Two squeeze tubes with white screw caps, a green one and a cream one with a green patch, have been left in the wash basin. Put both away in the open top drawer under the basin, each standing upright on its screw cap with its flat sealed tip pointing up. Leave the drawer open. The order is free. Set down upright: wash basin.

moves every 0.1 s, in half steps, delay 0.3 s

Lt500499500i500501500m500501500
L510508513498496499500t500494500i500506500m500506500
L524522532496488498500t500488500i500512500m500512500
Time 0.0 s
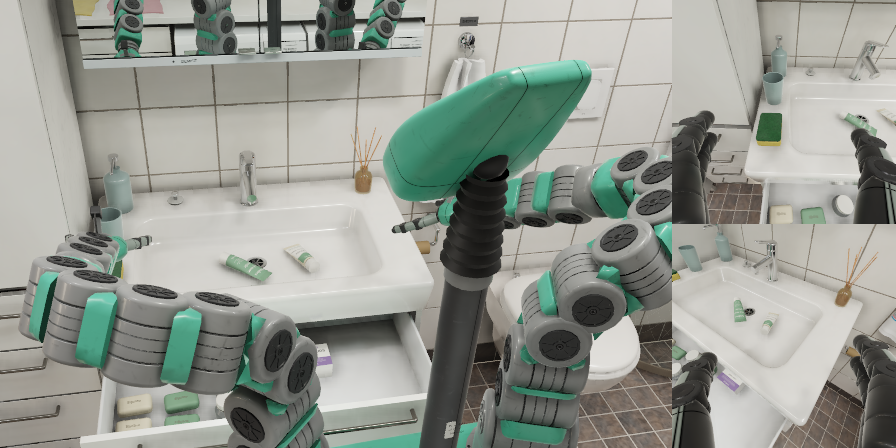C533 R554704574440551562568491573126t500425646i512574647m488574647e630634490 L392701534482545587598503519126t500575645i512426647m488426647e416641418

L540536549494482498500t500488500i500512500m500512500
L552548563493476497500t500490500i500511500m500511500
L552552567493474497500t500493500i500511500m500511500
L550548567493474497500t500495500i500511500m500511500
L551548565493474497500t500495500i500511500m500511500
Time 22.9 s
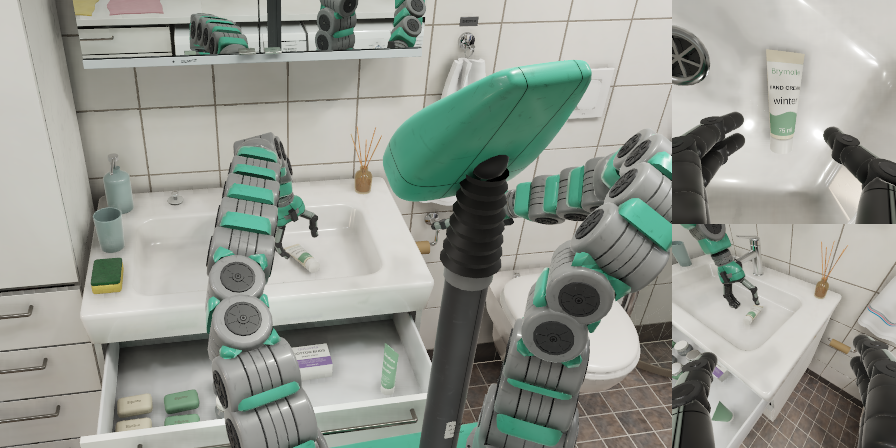C533 R576705578440551562568491573126t500425646i512574647m488574647e630626490 L485757617527595514580470552077t500548646i512454647m488454647e465670547

L518536493t500498500i500503500m500503500
L516538494t500500499i500501500m500501500
L512534497t500496499i500503500m500503500
L506524500t500487498i500510499m500509499
L504516502t500499500i500501500m500501500
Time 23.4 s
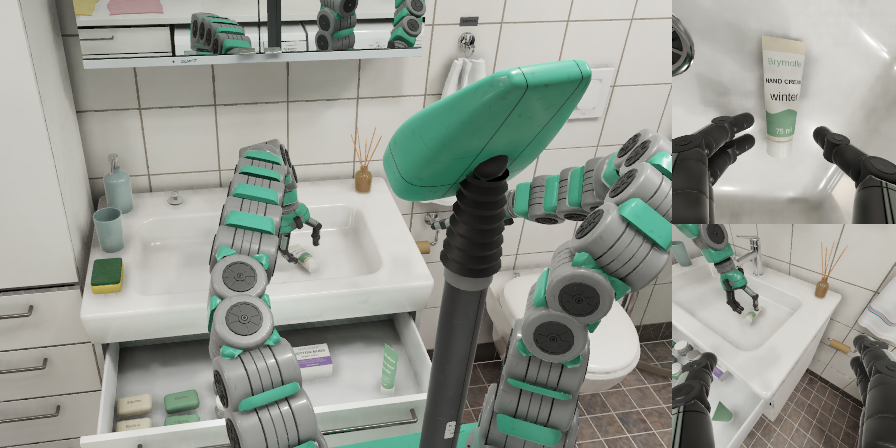C533 R576705578440551562568491573126t500425646i512574647m488574647e630626490 L488763616527595515579470553056t500537646i512464647m488464647e468672547

L502508501t500501501i500500499m500499500
Lt500505501i500497500m500497500
Lm500499500
Li500498501
Lt500499500i500500501m500500501
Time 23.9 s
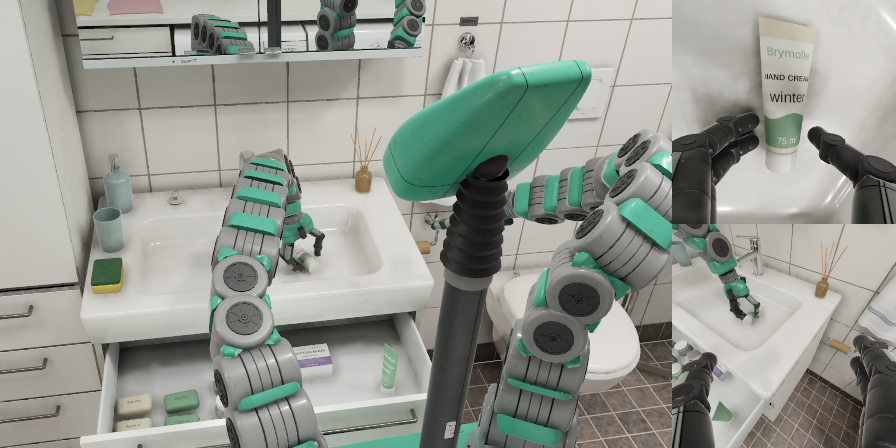C533 R576705578440551562568491573126t500425646i512574647m488574647e630626490 L490769616527595514579470553048t500533645i512468646m488467646e469675548

L500502500t500495500i500504501m500504501
L500504500i500505500m500505500
L499506502t500495500i500505500m500505500
L499506502t500495500i500505500m500506500
Lt500495500i500504500m500505500
L502506501t500494500i500504500m500505500
L502506501t500494500i500504500m500505500
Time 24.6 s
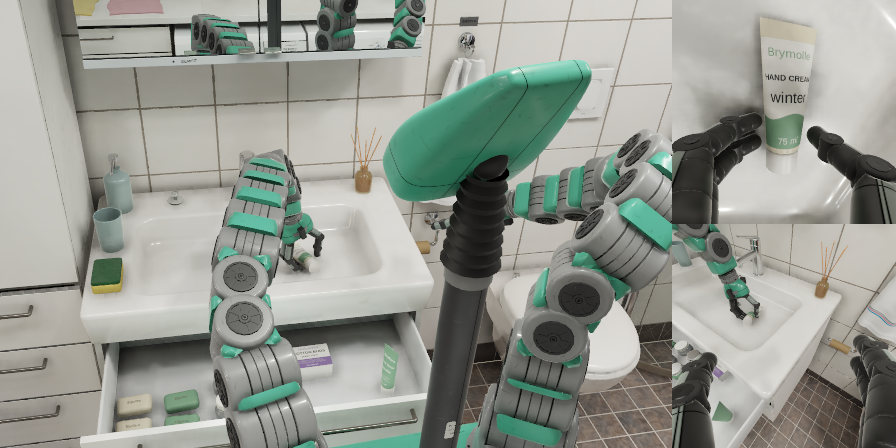C533 R575705578440551562568491573126t500425646i512574647m488574647e630626490 L490769616526595514579470553042t500531646i512472646m488471647e469676548

L500506500t500499500i500499501m500505500
L500506500t500498499i500499500m500501500
Lt500489496i500505499m500506498
Lt500480493i500511497m500511496
Lt500475491i500515496m500515495
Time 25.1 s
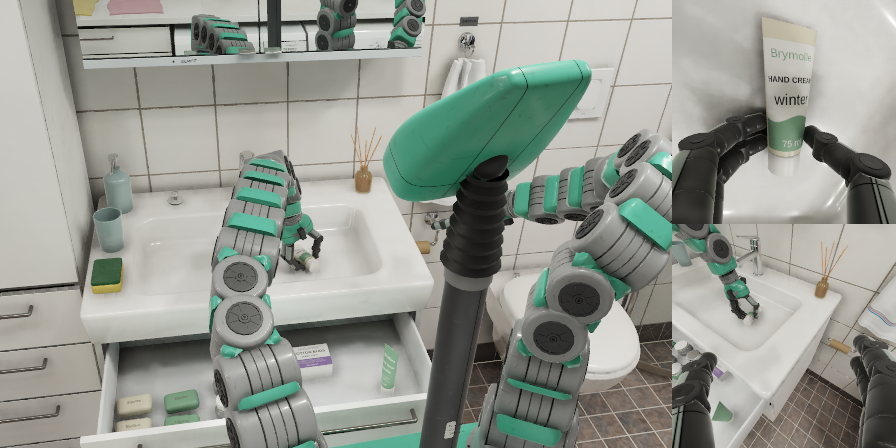C533 R576704578440551562568491573126t500425646i512574647m488574647e630626490 L490769616526595515579470553032t500526646i512477646m488478647e469676548

Lt500477491
hold
Rt500501500i500499500m500499500 Lm500515495
R491500501497498501500t500507500i500494500m500494500 L500498500
R478498501493494501500t500512500i500488500m500488500 L501488498
R464496504490490502500t500511500i500489500m500489500 L500468494506504500500
R454496507488488502500t500509499i500489499m500489499 L502450486513508501500
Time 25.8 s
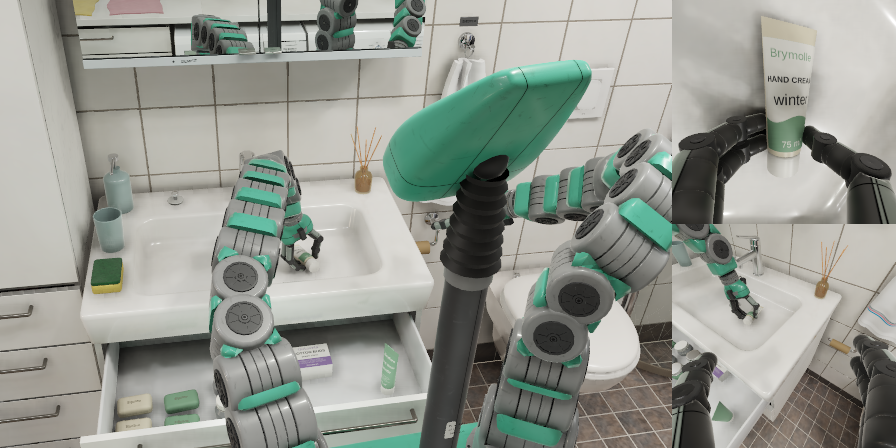C533 R576704578440551562568491573126t500425646i512574647m488574647e630626490 L490770616526595515579470553029t500524645i512477645m488478646e469676548

R452498506486488503500t500507500i500489500m500489500 L504442476519514501500e519436449
R453498504486488503500t500506500i500489500m500489500 L504446471525518502500
R453498504488488503500t500506500i500488500m500488500 L501454466527518503500
R450496505488488503500t500506500i500489500m500489500 L502456464527520503500
R450496505485488505500t500507500i500489500m500489500 L505460463528522505500
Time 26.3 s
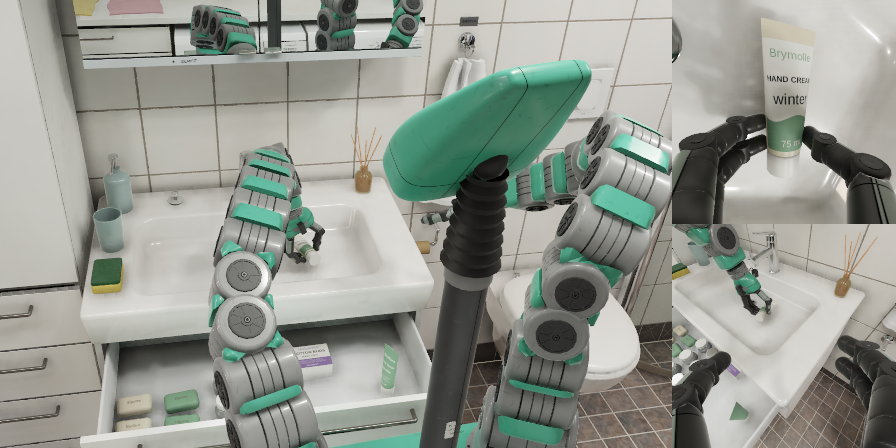C533 R564704579434557549560501580097t500441646i512555647m488555647e614619501 L490759612527593524583465543029t500524645i512477646m488478646e474662538

R448498504485488505500t500508500i500488500m500488500 L504464465528520505500
R448496506488488503500t500509500i500488500m500488500 L504466465528520505500t500479492i500516495
R449496507488488503500t500509500i500495500m500495500 L507472464529522504500
R448498504485486505500t500509500i500495500m500495500e458506539 L507472464529522504500e470466459
R450498505486486503500t500509500i500496500m500496500e458508539 L507474462528522505500e459474459
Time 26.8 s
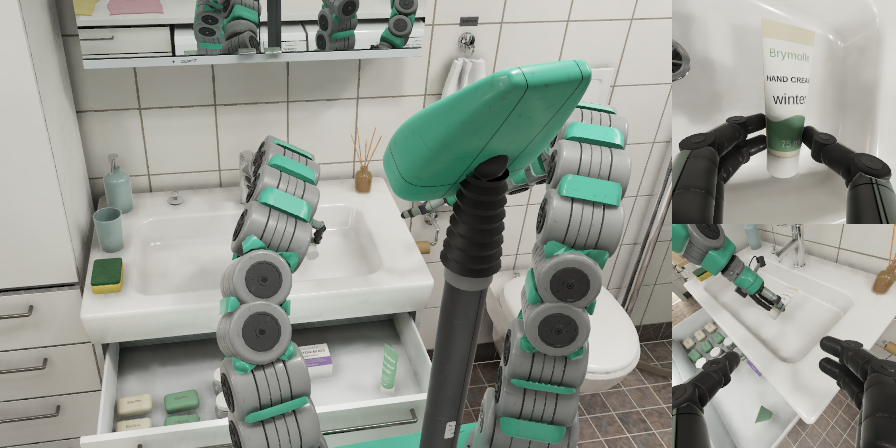C533 R550703580427560533550514585071t500451646i512539647m488539647e601618511 L490748603531584544590459516029t500524645i512477646m488478646e480647524

R448496506488488503500t500503500i500499500m500499500e463510536 L506474466528522505500e446480458
R448498506487488505500t500507499i500492499m500492499e467512536 L509474463529522504500e432490456
R448498506485488505500t500502500i500499500m500499500 L507472464529522504500e422498454
R449498507485488505500t500505500 L507474464529524504500e422506454
R450498505485488505500t500508499i500496499m500496499 L507472462530524502500
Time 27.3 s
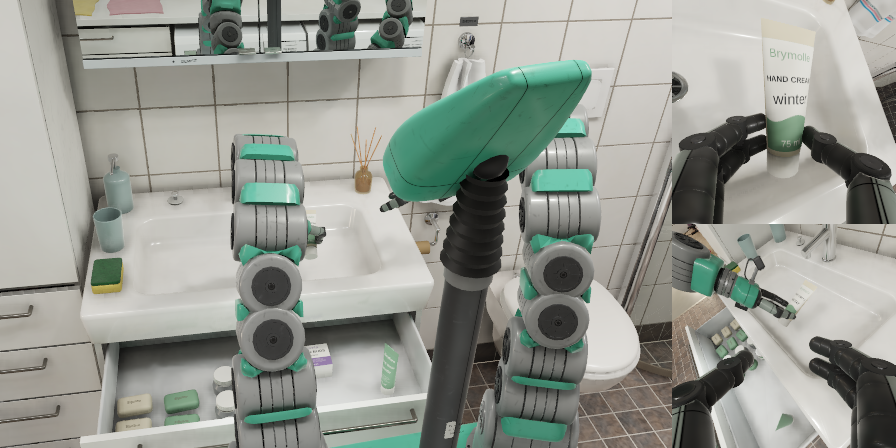C533 R536702581423562516539526588053t500462646i512532647m488532647e589620521 L492740594538571560592463486029t500524645i512477646m488478646e466640512

R448496504487488505500t500503500i500501500m500501500 L506468461530522502500e433514454
R448498504487488505500 L505464458530522502500
R448498506485486505500 L505464452530524502500
R454498507488488503500 L503464456528522501500
R466498503490492502500 L506468461522518500500
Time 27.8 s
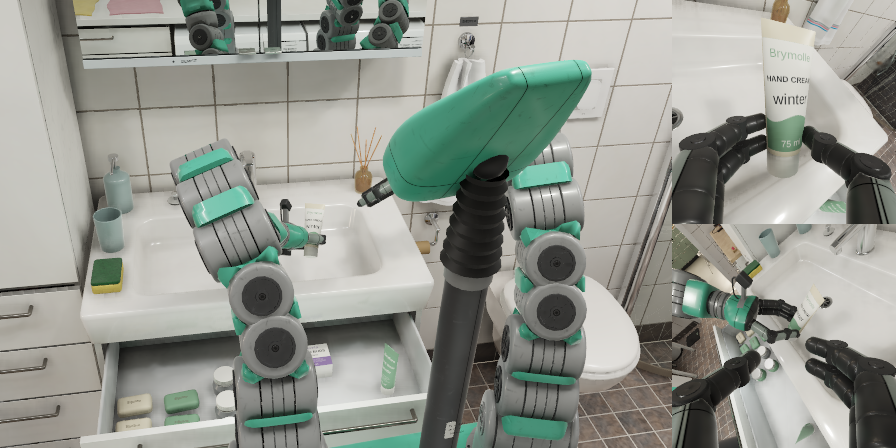C533 R523701582421561499529539588041t500470645i512528646m488528646e583624530 L493732584546556569589473462029t500524645i512477646m488478646e450642501

R480498502495496502500 L505478472513512499500
R491500501 L502488490
hold
L501498503501502498500
hold
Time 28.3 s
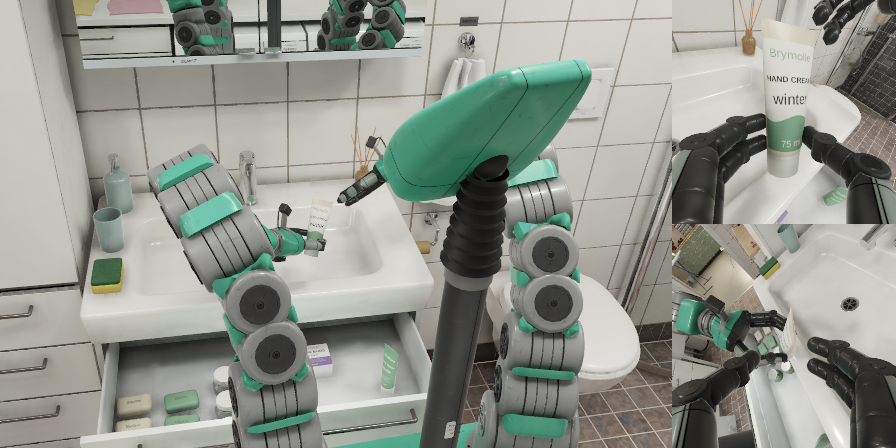C533 R512701583420559485519548585045t500468646i512530647m488530647e577629539 L494724572556542571582485444029t500524645i512477646m488478646e444641491

R494506500497500501500t500505500i500495500m500495500
R480518500
R468528499495500502500t500505500i500495500m500495500
R457534495i500498500m500498500
R455534494497502501500t500512497i500491498m500491498
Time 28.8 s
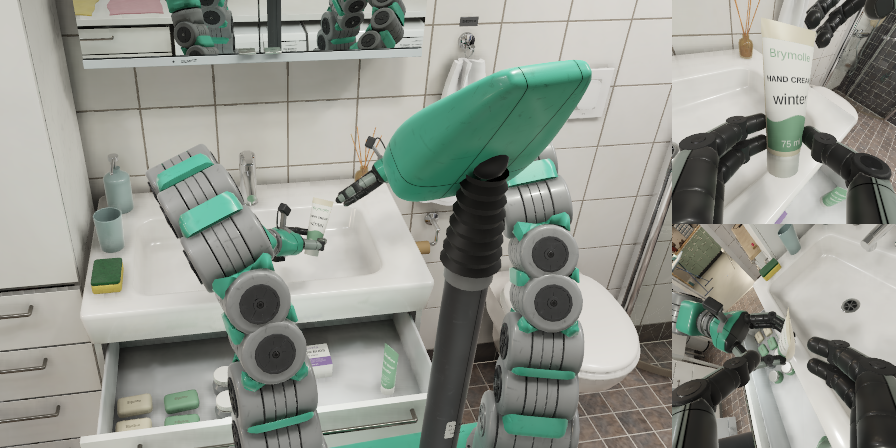C533 R511701583420558485519549585044t500469646i512530647m488530647e577629539 L494723573557542571581485443029t500524645i512477646m488478646e443641491

R464528493t500503499i500498499m500498499
R478518495t500511497i500491498m500491498
R490508498500500500500t500496501i500502501m500502501
hold
hold
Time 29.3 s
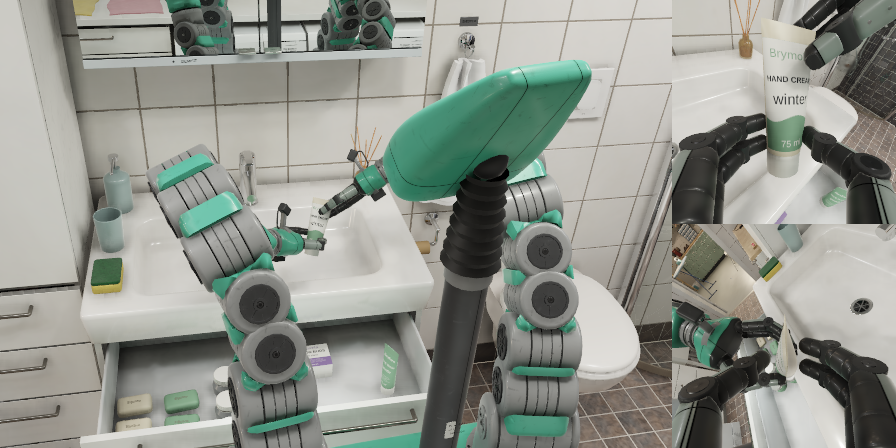C533 R501709581419557483519552583024t500480644i512521646m488521646e571635542 L494723573557541571581485443029t500524645i512477646m488478646e443641491

Rt500497501
Rt500503500i500496500m500496500
Rt500504500
Ri500495500m500495500
Rt500504500i500496500m500496500
Rt500504500i500496500m500496500
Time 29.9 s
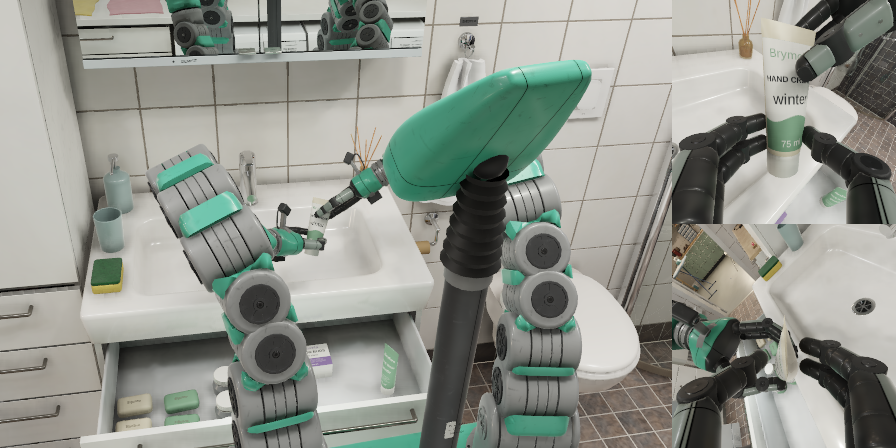C533 R500710581419557483519552583029t500476645i512522646m488522646e570635542 L494723573557541571581485443029t500524645i512477646m488478646e443641491

Ri500495500m500495500 Lt500480493i500517494m500516495
Rt500504500m500500501
Rt500504501i500495500m500501500
Ri500495500
Rt500499500i500499500m500498499
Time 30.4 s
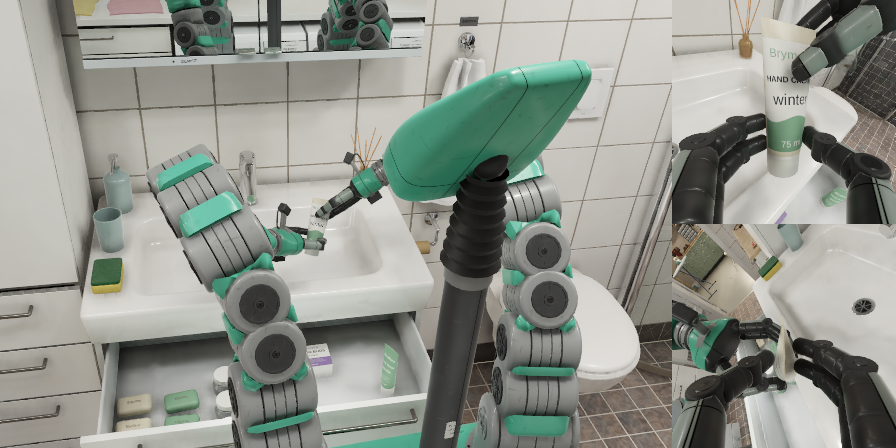C533 R500710581419557483519552583015t500483645i512515646m488516647e570635542 L494723573557541571581485443029t500524645i512477646m488478646e443641491

Rt500507497i500494498m500492498
Rt500515493i500489495m500486496
Rt500521490i500485493m500483494
R500500500i500485493
Ri500484493m500483493
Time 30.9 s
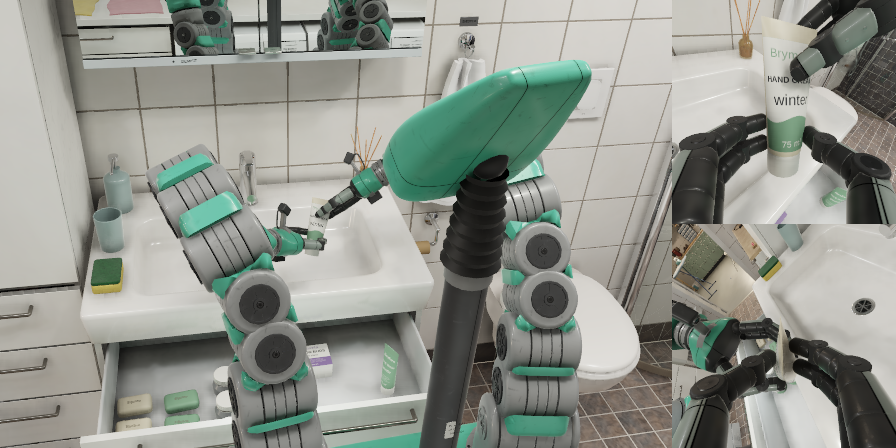C533 R500710581419557483519552583011t500486645i512512647m488515646e570635542 L494723573557541571581485443029t500524645i512478646m488479646e443641491

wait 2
Lt500489497i500508498m500508498
Lt500501500i500501500m500501500
Li500499500m500499500
Lt500501500i500498500m500498500
Lt500501500i500498500m500498500
Lt500502500i500497500m500497500
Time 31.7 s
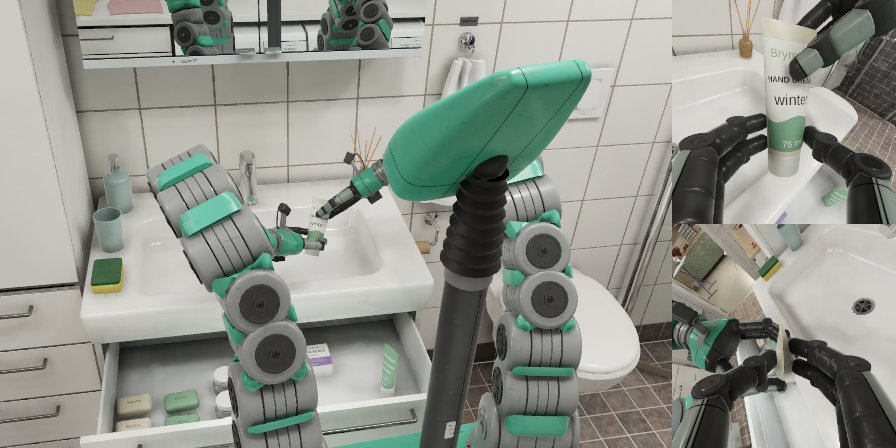C533 R500710581419557483519552583009t500487645i512511646m488514646e570635542 L494723573557541571581485443032t500526646i512477646m488478646e443641491

Lt500509500i500491500m500490500
Lt500512500i500488501m500487500
hold
Lm500493500
Li500497500
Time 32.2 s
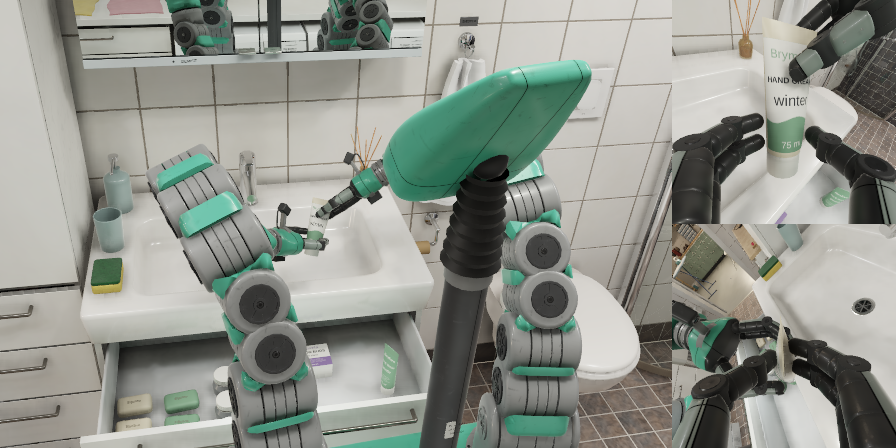C533 R500710581419557483519552583009t500487645i512511646m488514646e570635542 L494723573557541571581485443043t500531646i512471646m488471647e443641491

hold
hold
L499500497
hold
hold
hold
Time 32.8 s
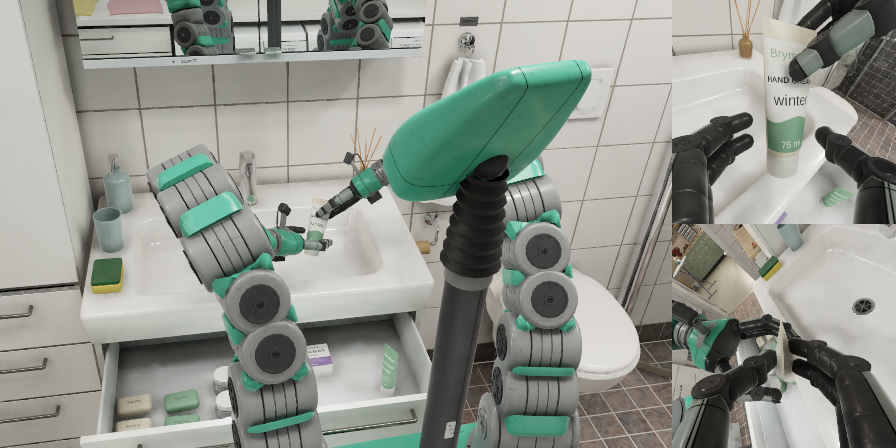C533 R500710581419557483519552583009t500487645i512511646m488514646e570635542 L494723573557541571581485443060t500539646i512462647m488462647e443641491

hold
L485490485
L468480473
L448476469
R502502496 L432478471
R501514477503498499500 L421482482e480478481
R502530455507496499500 L416486497e479486498
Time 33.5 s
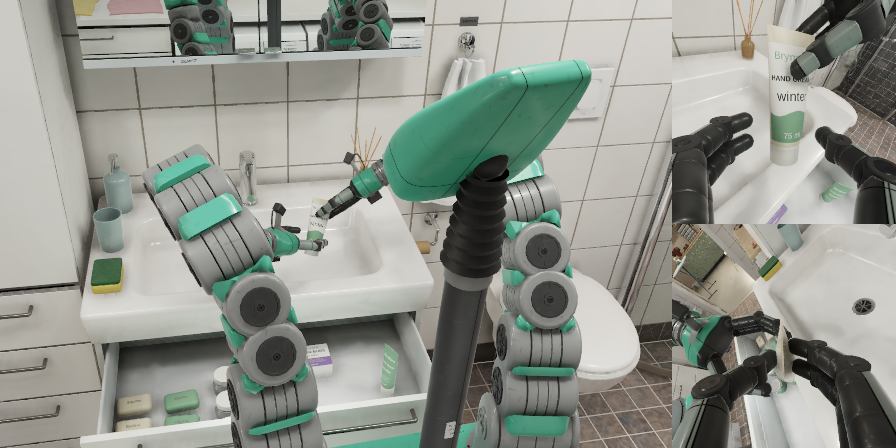C533 R500710581419557483519552583009t500487645i512511646m488514646e570635542 L490721570557541571581485444060t500539646i512462647m488462647e442639487

R505542432510494498500 L417492513e472498510
R507552416513492495500 L420498520e467506516
R507556412518490494500e475494446 L435500520
R505558411520488493500 L456498516
R506560414521488491500 L476500510
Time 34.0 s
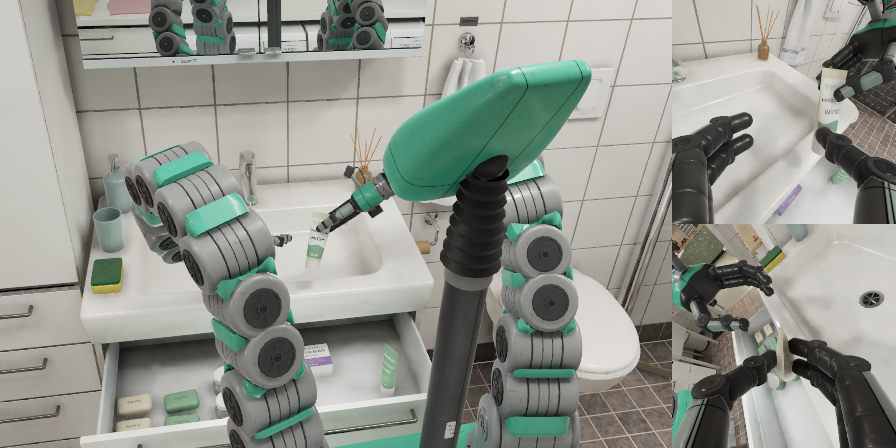C533 R501718570420558485517546587009t500487645i512511646m488514646e567634534 L467716567558542570581484443060t500539646i512462647m488462647e434634485

R506564418520486493500
R507576427523486492500
R504584439523488492500
R502592453520488493500e515550521
R504598465518488493500
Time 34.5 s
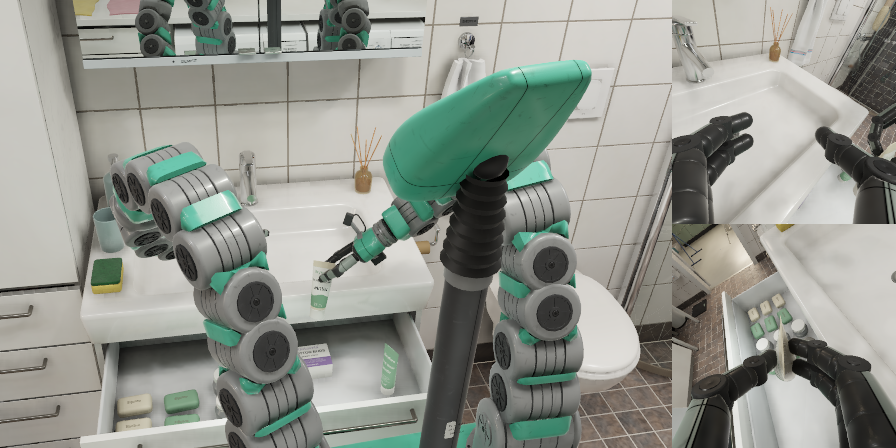C533 R502733548424563489511530595009t500487645i512511646m488514646e566635525 L459716570558541570581484443060t500539646i512462647m488462647e430636486

R501600481518490493500
R499598491518490494500
R500598494513492495500e548606551
R502592496509496495500e551610539
R502580496506498496500e547602527
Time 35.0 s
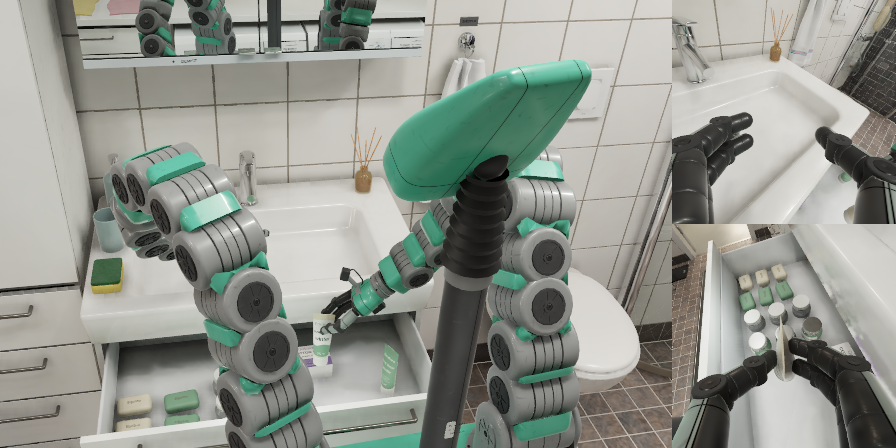C533 R503759537427569494502510599009t500487645i512511646m488514646e574652534 L459716570557541571581485443060t500539646i512462647m488462647e430636486

R501566498e539586516
R503550499e524564510
R500536500e512544507
R501524503e505528504
R501514503e501514503
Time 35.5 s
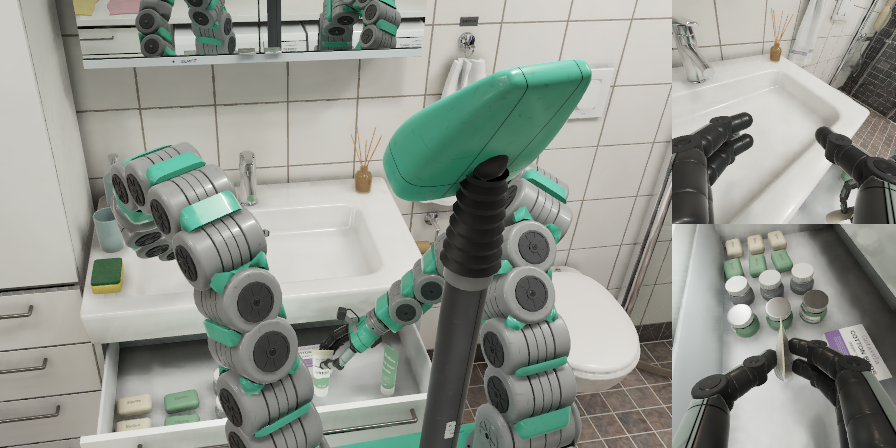C533 R503785536429571496497503600009t500487645i512511646m488514646e587684545 L459716570557541571581485443060t500539646i512462647m488462647e430636486

R501506503
hold
hold
hold
R500500500
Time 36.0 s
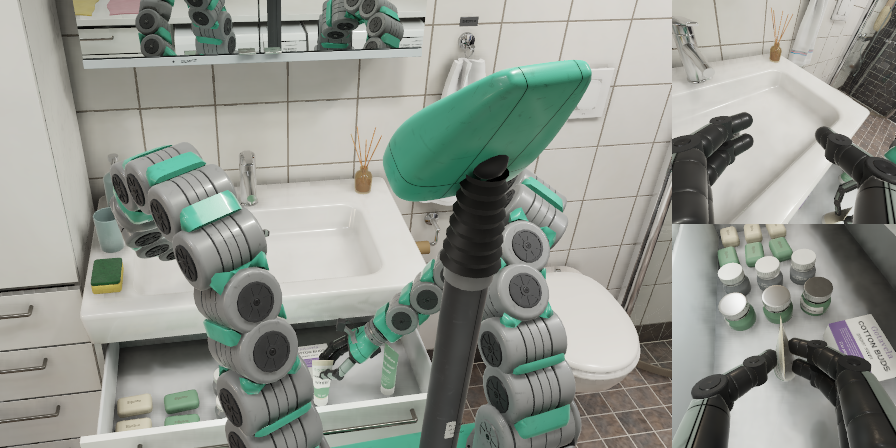C533 R503790536430571496498503600009t500487645i512511646m488514646e588688545 L459716570557541571581485443060t500539646i512462647m488462647e430636486

R500504500
R500506500
R500506500
R500504500
R500506500
R500506500
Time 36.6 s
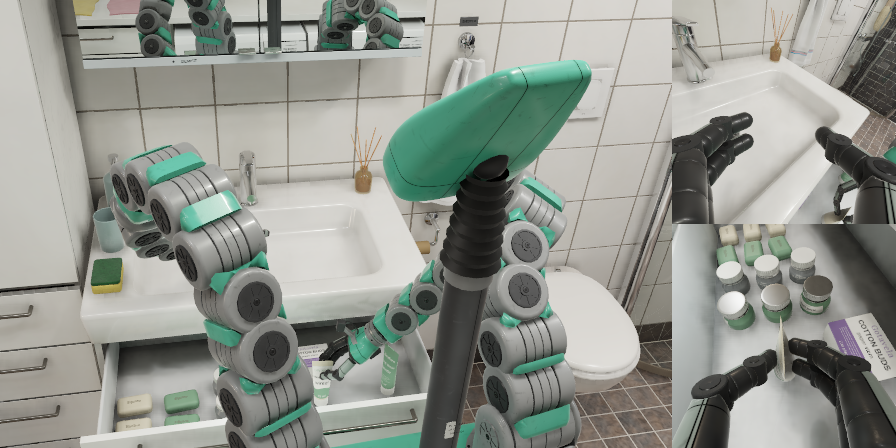C533 R503790536430571496498503600009t500487645i512511646m488514646e587689546 L459716570557541571581485443060t500539646i512462647m488462647e430636486

R500506500
R500504500
R500504500
R500504500
R500504500
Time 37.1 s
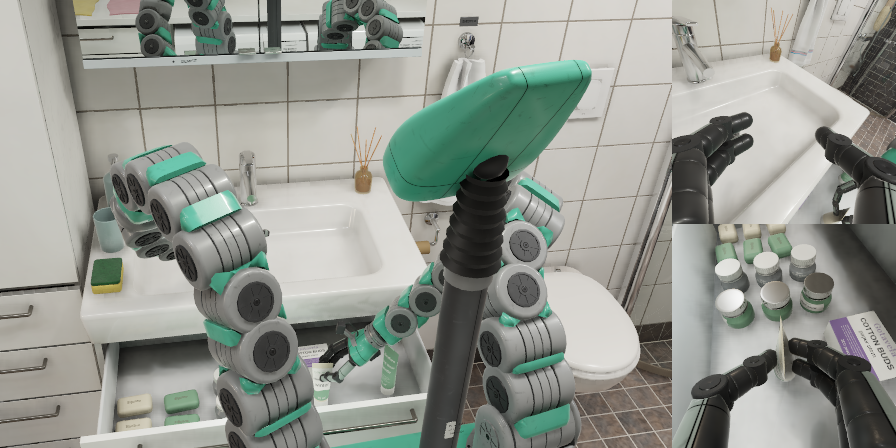C533 R503792536430571496498503600009t500487645i512511646m488514646e587690546 L459716570557541571581485443060t500539646i512462647m488462647e430636486

R500504500
R500506500
R500500500
hold
hold
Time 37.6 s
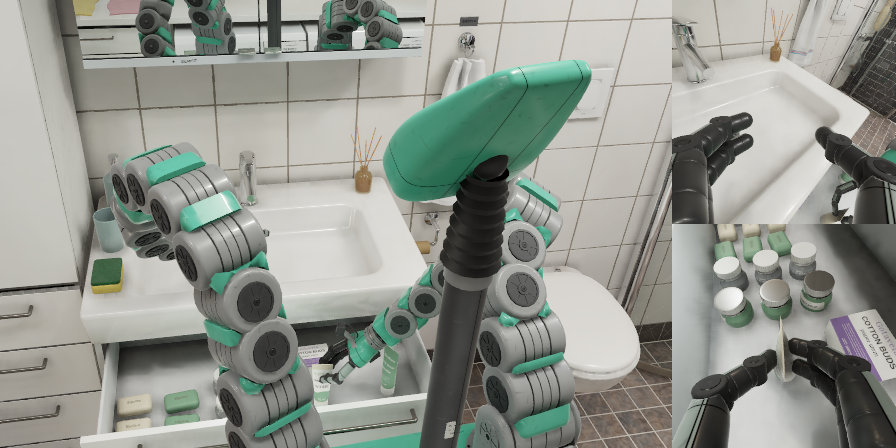C533 R503793536430571496498503600009t500487645i512511646m488514646e586691547 L459716570557541571581485443060t500539646i512462647m488462647e430636486

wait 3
Ri500486494
Rt500509496i500493497m500492497
Rt500499500i500500501m500500501
Ri500501500m500501500
Rt500499500i500502500m500502500
Rt500499499i500502499m500502499
Rt500497500i500503500m500503500
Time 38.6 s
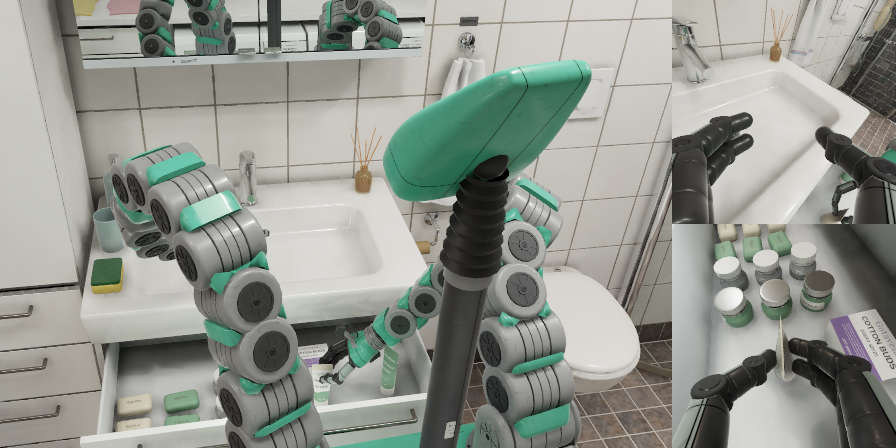C533 R503793536430571496498503600010t500486645i512512646m488515647e586691546 L459716570557541571581485443060t500539646i512462647m488462647e430636486

Rt500490500i500510500m500509500
Rt500485500i500515500m500514500
Rt500488500i500514500m500511500
hold
hold
hold
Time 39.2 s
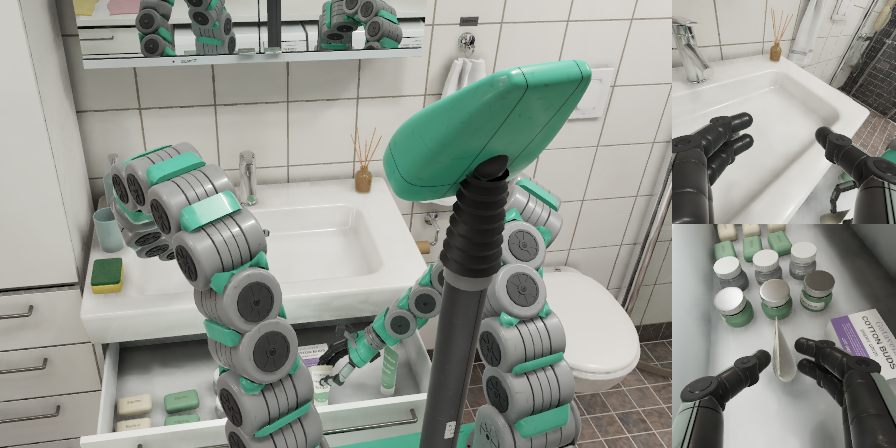C533 R503793536430571496498503600029t500476645i512521646m488523647e586691547 L459716570557541571581485443060t500539646i512462647m488462647e430636486

hold
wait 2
R506492500t500496500i500504500m500504500
R514482502t500491500i500509500m500509500
R524466504t500487500i500513500m500513500
R532450502i500510500
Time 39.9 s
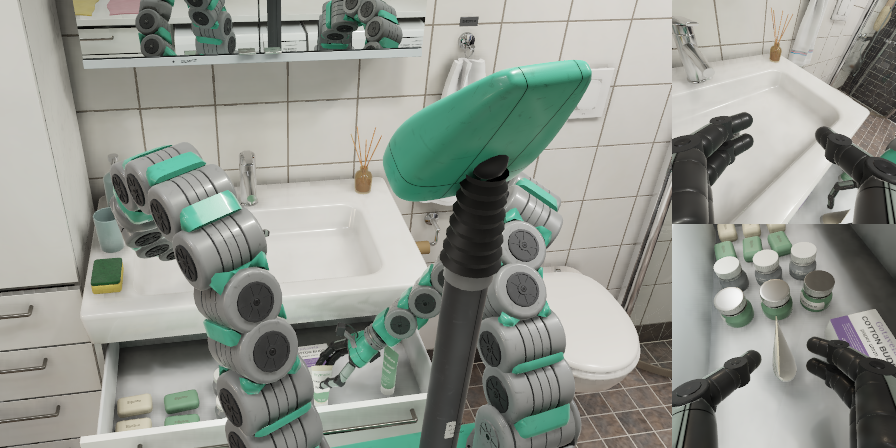C533 R503793536430571496498503600044t500469645i512530646m488530647e587690546 L459716570557541571581485443060t500539646i512462647m488462647e430636486

R539432501
R541418500
R536404502e452362460
R532400502e443366445
R521396502e444378433
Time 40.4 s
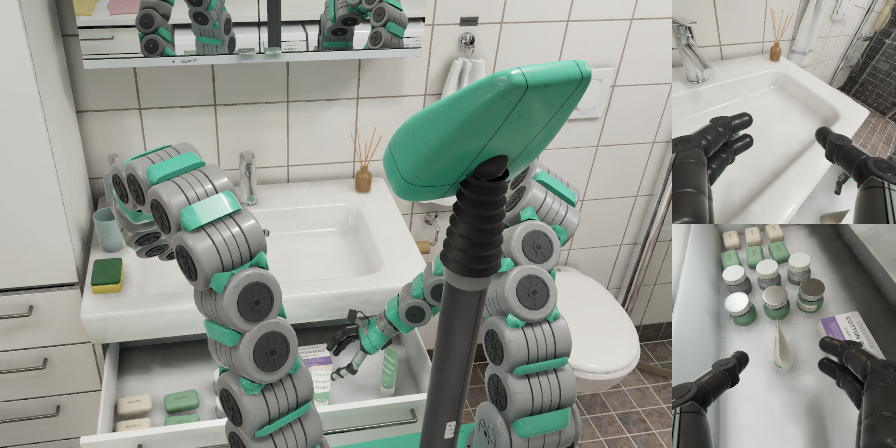C533 R510782537430571497498502600068t500457645i512542647m488542647e592678543 L459716570557541571581485443060t500539646i512462647m488462647e430636486

R511398500e446392427
R504416500
R502440501
R499466502
hold
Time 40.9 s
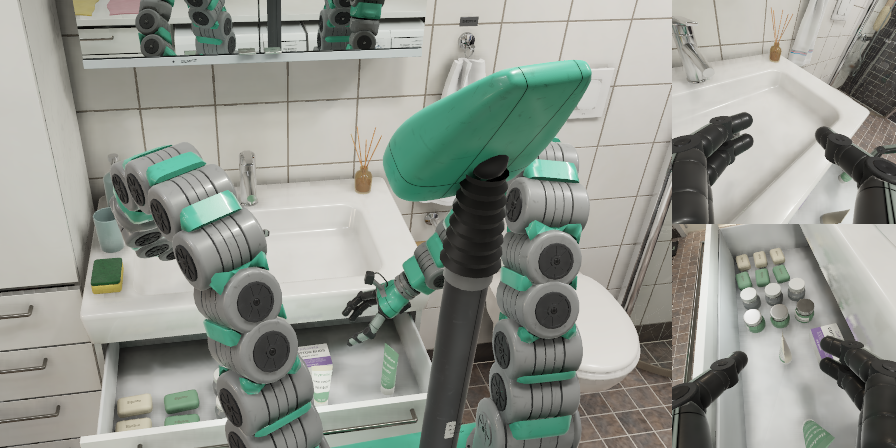C533 R518754537430572497498502600070t500456645i512543646m488543647e580643526 L459716570557541571581485443060t500539646i512462647m488462647e430636486

hold
hold
hold
hold
hold
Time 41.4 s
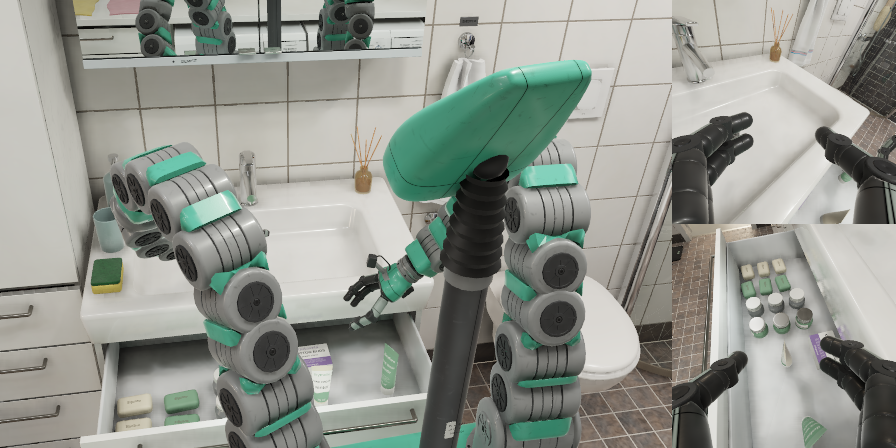C533 R518746537430571496498503600070t500456645i512543646m488543647e576637520 L459716570557541571581485443060t500539646i512462647m488462647e430636486

hold
hold
hold
hold
hold
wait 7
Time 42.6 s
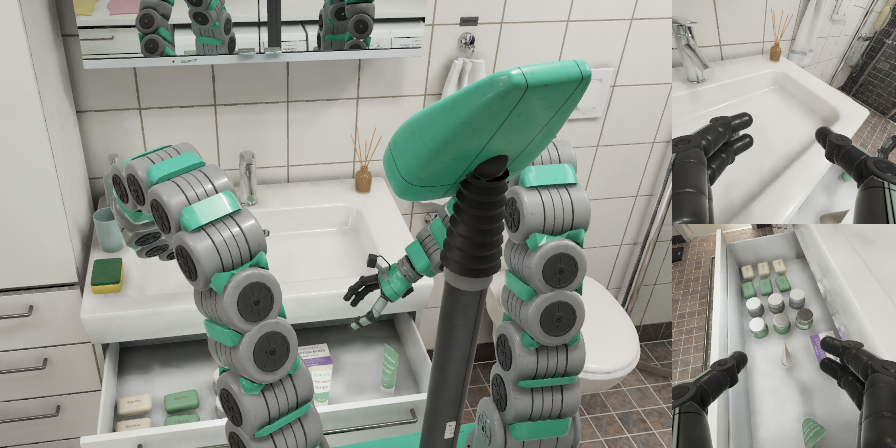C533 R518746537430571496498503600070t500456645i512543646m488543647e576637521 L459716570557541571581485443060t500539646i512462647m488462647e430636486

done
